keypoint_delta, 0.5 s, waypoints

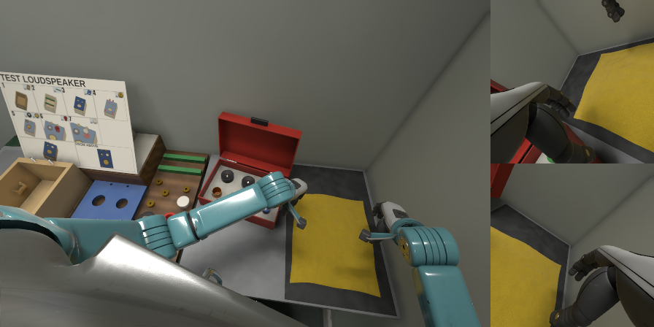R 359 589 230, 3 100 5, 43 -6 90, 65, tips 15 7 124, 21 87 126, 4 87 125. L 145 624 318, 0 100 -1, -66 -1 -75, 65, tips 16 -7 124, 22 -87 125, 4 -86 125. Base. Head 24 53. Camera 719, 0 79 61, 100 0 0

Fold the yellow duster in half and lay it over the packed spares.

R522577508490495481490506491t500500500i500500500 L532510452526500485476499515t500500500i500500500m500501500 B500500500 E500500
